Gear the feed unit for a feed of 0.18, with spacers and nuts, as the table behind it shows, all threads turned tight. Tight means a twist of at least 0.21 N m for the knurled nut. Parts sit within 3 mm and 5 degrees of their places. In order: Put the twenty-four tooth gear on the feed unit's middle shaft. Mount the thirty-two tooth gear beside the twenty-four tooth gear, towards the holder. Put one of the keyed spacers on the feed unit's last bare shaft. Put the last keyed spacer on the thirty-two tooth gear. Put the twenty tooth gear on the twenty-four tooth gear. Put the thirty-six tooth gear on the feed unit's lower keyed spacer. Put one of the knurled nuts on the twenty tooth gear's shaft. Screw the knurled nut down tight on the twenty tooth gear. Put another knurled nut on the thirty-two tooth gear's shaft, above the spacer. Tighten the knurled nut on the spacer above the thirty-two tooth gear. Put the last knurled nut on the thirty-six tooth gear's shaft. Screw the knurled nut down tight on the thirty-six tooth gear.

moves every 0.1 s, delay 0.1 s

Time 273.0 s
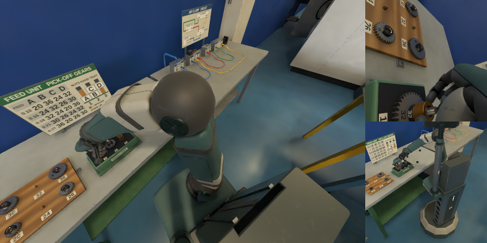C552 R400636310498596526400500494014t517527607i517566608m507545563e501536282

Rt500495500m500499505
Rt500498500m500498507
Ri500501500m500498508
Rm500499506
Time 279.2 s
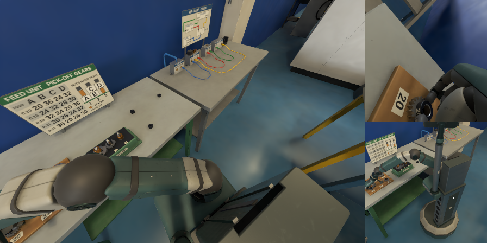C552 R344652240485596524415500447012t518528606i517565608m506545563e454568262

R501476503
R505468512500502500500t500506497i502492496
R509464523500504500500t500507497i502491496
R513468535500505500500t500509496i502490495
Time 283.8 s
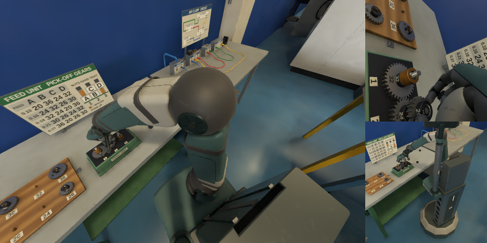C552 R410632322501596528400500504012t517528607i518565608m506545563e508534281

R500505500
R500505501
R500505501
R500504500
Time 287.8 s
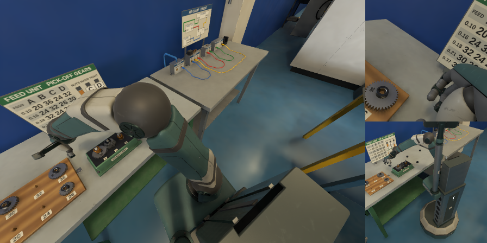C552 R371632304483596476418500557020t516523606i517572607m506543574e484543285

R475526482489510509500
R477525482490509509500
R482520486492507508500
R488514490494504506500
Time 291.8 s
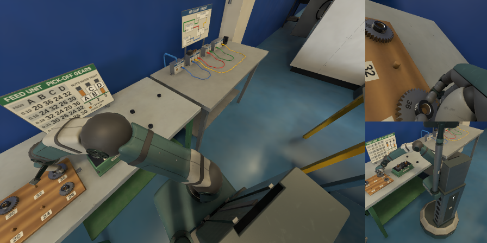C552 R352653292498600495402499519012t518528606i517565608m506544563e460560283

R501500499510486499500
R501500499510487500500
R501500499510487500500
R501500499509488500500
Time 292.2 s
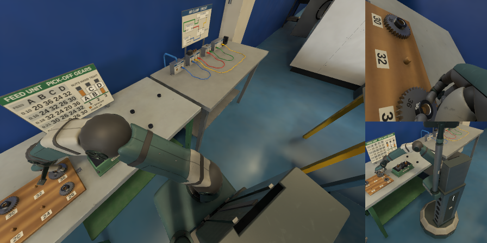C552 R352653292499600509400499499012t518528606i517565608m506544563e460560283

R501500499508489501500
R501500499506493501500
hold
R500500499500499500500
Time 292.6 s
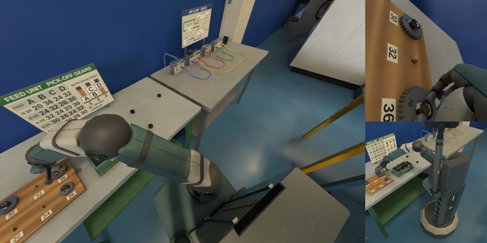C552 R352653293497598519401499486012t518528606i517565608m506544563e460560282

hold
R501500500500500500500
Rt500508497i501492496
R501499500t501500500i500499500
Rt500498500i500502500
Rt500495502i500504500
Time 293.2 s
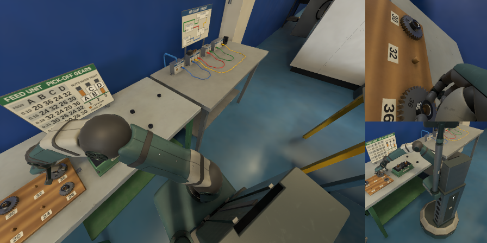C552 R352653292497598519401500486012t518528606i517565608m506544563e460560282

Rt499494500i499505499m500499503
Ri499505499m500500506
Rt499499499i500502500m500500506
Rm500500506
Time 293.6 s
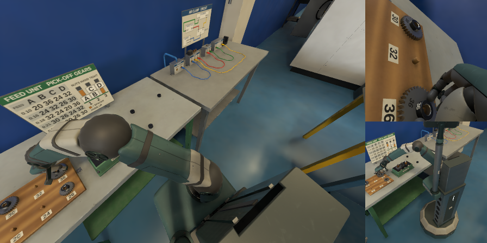C552 R352652292497598519401500486020t517522607i517571608m506544566e460560282

Rm500500505
hold
R500500500499502500500m500500502
R500500501496505499500
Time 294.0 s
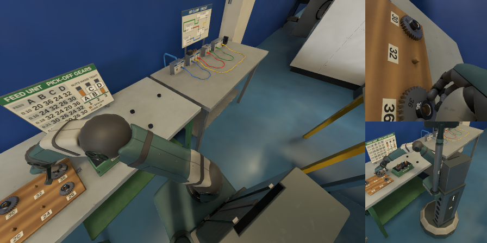C552 R352652292497598519401500486020t517523607i517571608m506544573e460560282

R500500501493509499500
R500500501491512500500
R500499501490513500500
R500499501490514500500
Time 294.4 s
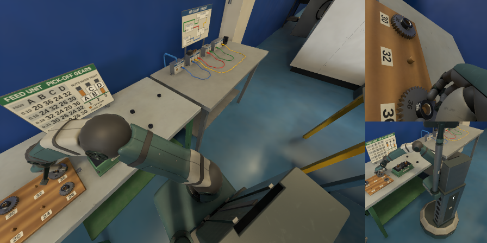C552 R352653292499599510400500498019t517523606i517571608m506544574e460560283

R500500501490515501500
R501500501490515502500
R501500501490515502500
R501500501490515503500
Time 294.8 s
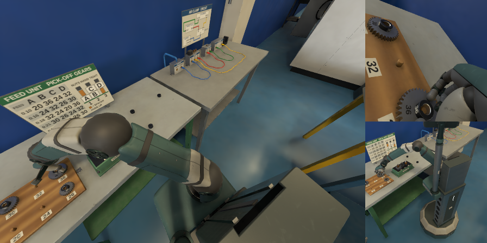C552 R352653292498600495402500519019t517523606i517571608m506544574e460560283

R500500501490514504500
R501500501490514504500
R501501501489514504500
R501500500489514505500
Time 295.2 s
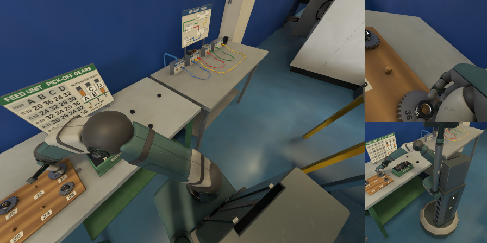C552 R352653292491598480408499540019t517523606i517571608m506544574e461559284

R501500500490513506500
R501500501490512507500
R501501501491511507500
R501501501492510506500
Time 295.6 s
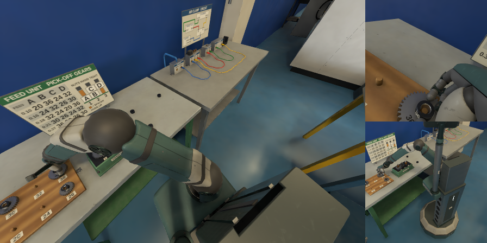C552 R352653291477592469418499557019t517523606i517571608m506544574e463558284

R500500500494507504500
R500500500497503502500
hold
hold
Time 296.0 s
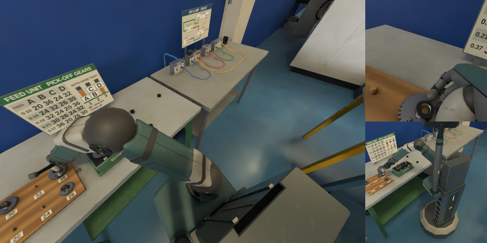C552 R352653291468587463424500565019t517523606i517571608m506544574e463557284

Rt500505500i500495500
hold
Ri500495500
Ri501495500
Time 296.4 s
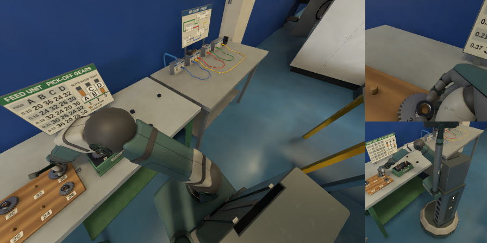C552 R352653291468587463424500565014t517527607i517567608m506544574e463557284

Rt500499499i500497499
Rt500505497i501492496m500500498
Rt501511495i502488493m500500497
Rt502513495i503486493m500500497
R500499500502498499500t502515494i503484492m500500497
R500499500504495497500m500500497
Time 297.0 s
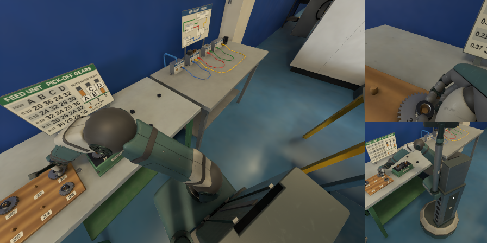C552 R352653291468587463424500565012t517528606i518565608m507544571e463557284

R500499499507492495500m500500497
R500499499509489494500m500500497
R500499499510488493500
R500499499511487494500m500500497
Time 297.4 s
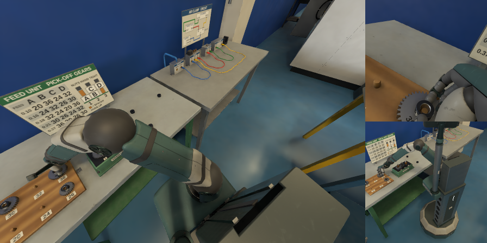C552 R352653291478592469418499557011t518528606i517565608m507544567e462558284

R500499499511486494500
R500499499511486495500
R500499499511486496500m500501498
R501499499511485496500
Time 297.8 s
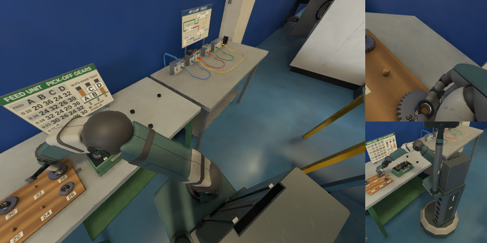C552 R352653292491598481408500539011t518528606i517565608m507544565e461559284

R501499499511485497500
R501500499511485498500
R501500499511485498500
R501500499511485498500
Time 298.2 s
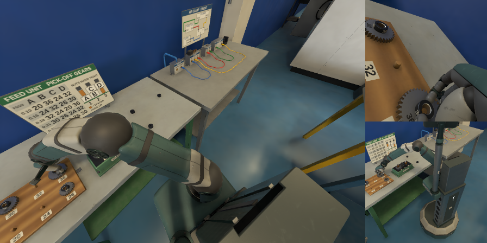C552 R352653292498600495402499519012t518528606i517565608m507545563e460560283

R501499499511485499500
R502499499511486500500
R502499499511486501500
R502499499511486501500
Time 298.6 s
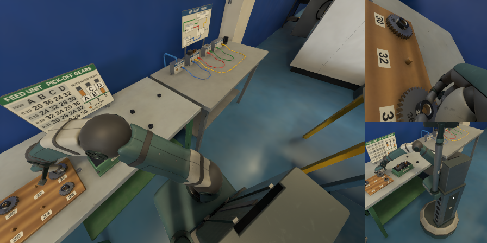C552 R352653292499599511400500497012t518528606i517565608m507545563e460560283

R501499499510487501500
R502500499509489501500
R502500499506492501500
R502499500503496501500
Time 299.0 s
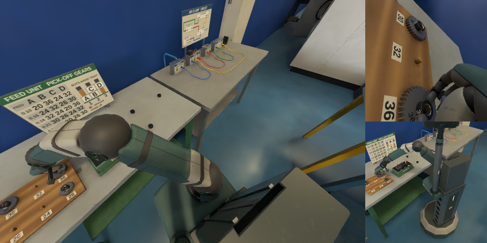C552 R352653293494597524402500478012t518528606i517565608m507545563e460560282

hold
hold
R501496500
R501491500
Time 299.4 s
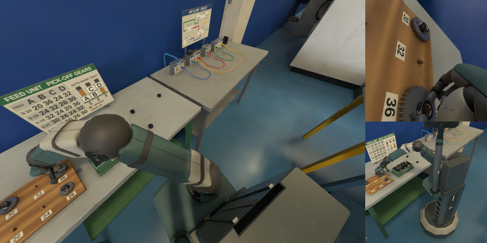C552 R352653292493596527403500475012t518528606i517565608m507545563e461559282

R502482501
R503474502
R507466508500502500500
R514461514499503500500
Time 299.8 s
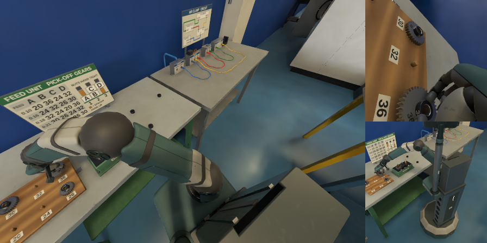C552 R353646293493596527403500475012t518528607i517565608m507545563e463557282

R522463521499505500500
R529468527499506500500
R533474531500507500500
R536479531500507499500
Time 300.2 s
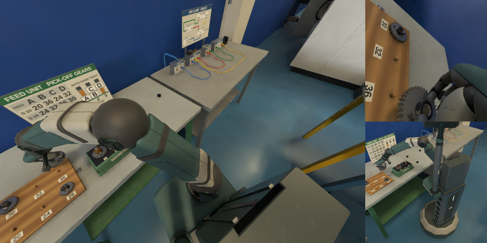C552 R361632301494596526402499482012t518528607i517565608m507545563e473549283

R539482530499507499500
R541485530499508500500
R542488530499508500500
R543490529500508499500
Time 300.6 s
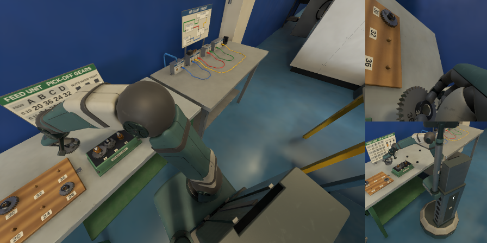C552 R378624313497597526400499492012t518528607i517565608m507545563e487541285

R545493527500508499500t499514493
R547496525499509500500
R548498523499509500500
R548499521499509499500
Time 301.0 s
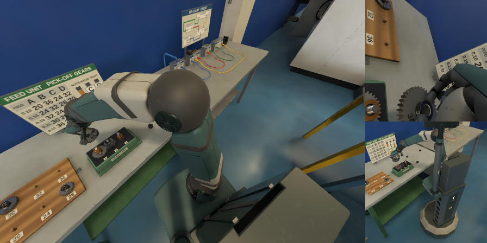C552 R396621324500597525400499505012t517528607i517565608m507545563e501536284

R545502518500508499500
R540505514500507499500
R528509510500505499500
R516511506500503499500
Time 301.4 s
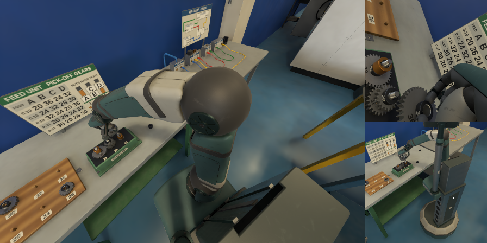C552 R415622331503597524401499516012t517528607i517565608m507545563e514534280

R507508503
R503502502500501500500
hold
hold
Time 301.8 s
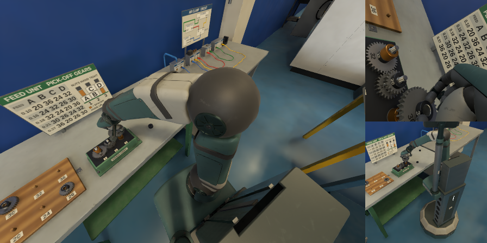C552 R419626332504597524402500519012t517528607i517565608m507545563e515533280

R500499500
R500500499498502500500
R499502499496504500500
R499504499
